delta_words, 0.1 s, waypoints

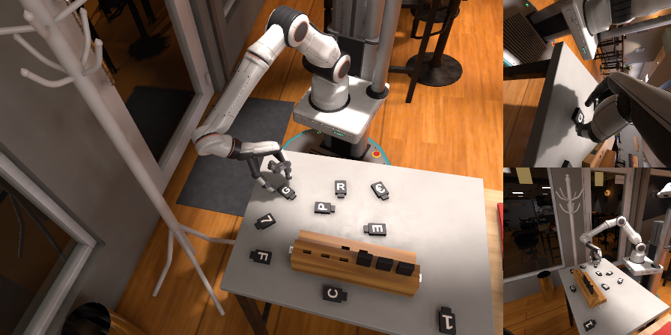R -39 1010 701, 43 77 -48, 75 0 67, 30, tips 21 31 177, 21 102 178, 9 62 105, -14 57 93, -30 55 84. Base. Camera 1900, -11 79 60, 99 13 0

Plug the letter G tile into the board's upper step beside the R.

R right 1 down 6 tipaway 0 open 1t499500500i500500500m500500499r500500500l501500499 B500500500
